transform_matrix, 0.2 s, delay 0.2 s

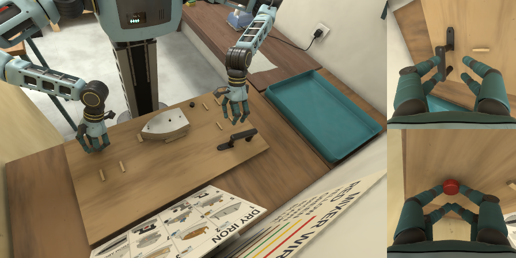R 384 -340 847, 21 -36 -91, 86 50 0, 25, tips 19 -21 130, 19 20 130, -19 6 126, -19 -6 126. L 534 170 933, 43 -6 -90, -89 12 -44, 38, tips 19 27 131, 19 -27 131, -19 -27 131, -19 27 131. Base. Camera 803 -249 1507, -42 36 -83, 49 86 13
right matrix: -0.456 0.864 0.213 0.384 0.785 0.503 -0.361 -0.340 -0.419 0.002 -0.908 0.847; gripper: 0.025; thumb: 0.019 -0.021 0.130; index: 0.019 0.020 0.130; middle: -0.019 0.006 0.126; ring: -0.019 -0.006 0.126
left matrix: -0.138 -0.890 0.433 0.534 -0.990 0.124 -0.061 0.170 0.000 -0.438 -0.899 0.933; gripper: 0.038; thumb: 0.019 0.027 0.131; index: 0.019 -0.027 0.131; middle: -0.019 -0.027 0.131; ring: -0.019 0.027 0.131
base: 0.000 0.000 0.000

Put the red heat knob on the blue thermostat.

right matrix: -0.457 0.864 0.212 0.384 0.785 0.503 -0.361 -0.340 -0.419 0.001 -0.908 0.862; gripper: 0.010; thumb: 0.019 -0.004 0.124; index: 0.019 -0.005 0.120; middle: -0.019 -0.003 0.121; ring: -0.019 0.003 0.121
left middle: -0.019 -0.026 0.131
